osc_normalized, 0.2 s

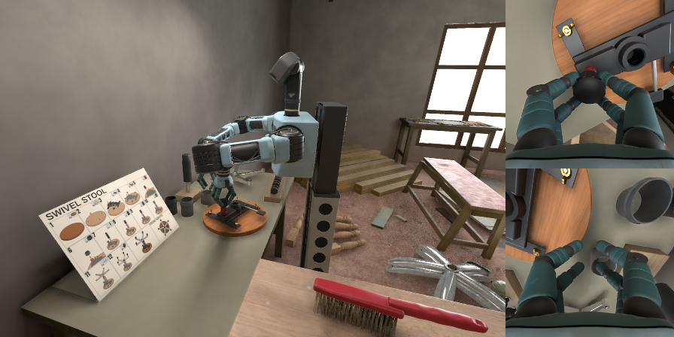R 452 -118 140, 0 0 -100, 100 -5 0, 16, tips 19 -17 131, 19 16 131, -19 17 131, -19 -16 131. L 341 37 132, 0 0 -100, -82 -57 -1, 24, tips 20 19 130, 19 -21 131, -19 -17 130, -19 15 130. Base. Camera 139 1064 670, 6 -94 -34, -100 -7 2

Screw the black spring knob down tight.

[0.000, 0.000, 0.000, 0.000, 0.000, 0.000, 0.71, 0.000, 0.000, 0.000, 0.000, 0.000, 0.000, 0.000, 0.000, 0.000, 0.000, 0.000, 0.000, 0.002, -0.001, -0.001, 0.002, 0.011, -0.672, 0.84, 0.000, 0.000, 0.000, 0.000, 0.000, 0.000, 0.000, 0.000, 0.000, 0.000, 0.000, 0.000, 0.000, 0.000, 0.000]
